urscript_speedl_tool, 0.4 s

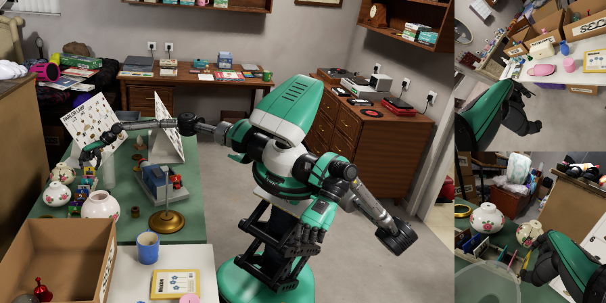R -573 882 1434, -7 95 -31, -99 -11 -11, 29, tips 15 16 124, 15 77 126, 6 44 64, -10 41 57, -21 40 52. L 270 657 757, -1 100 0, 66 0 75, 37, tips 15 -11 124, 15 -83 126, 6 -43 74, -10 -40 66, -21 -39 60. Base. Camera 1701, 4 46 89, 100 -8 0

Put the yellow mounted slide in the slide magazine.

speedl(in_tool([0.168, 0.045, -0.105, 0.03, 0.01, -0.13]), a=5) # right
rq_move(217) # right
set_thumb([0.000, 0.000, 0.000]) # right
set_index([0.000, 0.000, 0.000]) # right
set_middle([0.000, 0.002, -0.001]) # right
set_ring([-0.001, 0.006, -0.005]) # right
set_little([-0.001, 0.003, 0.000]) # right
speedl(in_tool([0.000, 0.000, 0.000, 0.00, 0.00, 0.00]), a=5) # left
rq_move(156) # left
set_thumb([0.000, 0.000, 0.000]) # left
set_index([0.000, 0.000, 0.000]) # left
set_middle([0.000, 0.000, 0.000]) # left
set_ring([0.000, 0.000, 0.000]) # left
set_little([0.000, 0.000, 0.000]) # left
set_base([0.000, 0.000, 0.000])
